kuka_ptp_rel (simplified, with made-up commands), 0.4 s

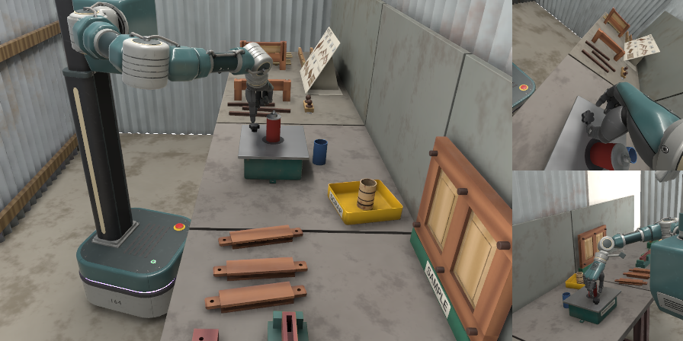R joints 89 39 -98 101 114 -54 -49, 472 7 144, 1 1 -100, -18 98 0, 27, tips 15 18 124, 15 76 125, 6 44 75, -10 40 67, -21 39 60. Torso joints 570. Base. Camera 826 -1179 634, -24 84 -48, 96 29 1

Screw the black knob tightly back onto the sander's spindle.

PTP_REL {A1 -0.71, A2 -0.89, A3 -2.88, A4 -0.72, A5 -1.48, A6 3.38, A7 0.57}
GRIP(27.3)
SET_torso({t1 -1.1})
